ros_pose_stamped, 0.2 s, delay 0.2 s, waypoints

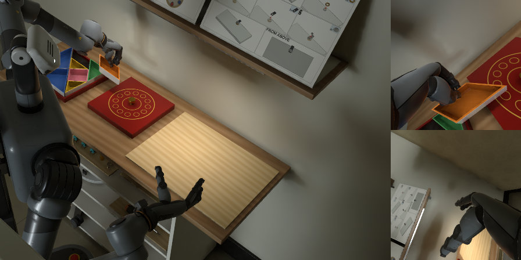R 354 -317 406, 53 84 13, 82 -48 -31, 96, tips 17 -13 122, 29 106 123, 6 107 125, -18 107 121. L 476 558 122, -2 0 -100, -93 -36 2, 0, tips 16 -41 123, 24 -55 124, 6 -53 124, -14 -42 56. Base. Camera -78 -1035 1399, 39 61 -69, 89 -44 12
right_pose: {position: {x: 0.3542, y: -0.3169, z: 0.4063}, orientation: {x: -0.621, y: -0.223, z: -0.594, w: 0.461}}
right_gripper: {position: 0.0960}
right_thumb: {thumb_x: 0.0168, thumb_y: -0.0127, thumb_z: 0.1219}
right_index: {index_x: 0.0291, index_y: 0.1060, index_z: 0.1235}
right_middle: {middle_x: 0.0056, middle_y: 0.1070, middle_z: 0.1246}
right_ring: {ring_x: -0.0180, ring_y: 0.1068, ring_z: 0.1211}
left_pose: {position: {x: 0.4756, y: 0.5580, z: 0.1216}, orientation: {x: 0.825, y: -0.564, z: -0.009, w: 0.008}}
left_gripper: {position: 0.0000}
left_thumb: {thumb_x: 0.0163, thumb_y: -0.0406, thumb_z: 0.1226}
left_index: {index_x: 0.0242, index_y: -0.0546, index_z: 0.1243}
left_middle: {middle_x: 0.0056, middle_y: -0.0531, middle_z: 0.1239}
left_ring: {ring_x: -0.0135, ring_y: -0.0424, ring_z: 0.0562}
base: {forward: 0.0000, left: 0.0000, turn_left: 0.000}

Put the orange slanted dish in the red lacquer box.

right_pose: {position: {x: 0.3544, y: -0.3171, z: 0.4063}, orientation: {x: -0.621, y: -0.223, z: -0.594, w: 0.460}}
left_pose: {position: {x: 0.4419, y: 0.6732, z: 0.1138}, orientation: {x: 0.834, y: -0.552, z: -0.006, w: 0.008}}
left_gripper: {position: 0.0001}
left_thumb: {thumb_x: 0.0225, thumb_y: -0.0768, thumb_z: 0.1009}
left_index: {index_x: 0.0222, index_y: -0.0338, index_z: 0.1142}
left_middle: {middle_x: 0.0056, middle_y: -0.0353, middle_z: 0.1124}
left_ring: {ring_x: -0.0134, ring_y: -0.0424, ring_z: 0.0561}
base: {forward: 0.0000, left: 0.0001, turn_left: 0.001}
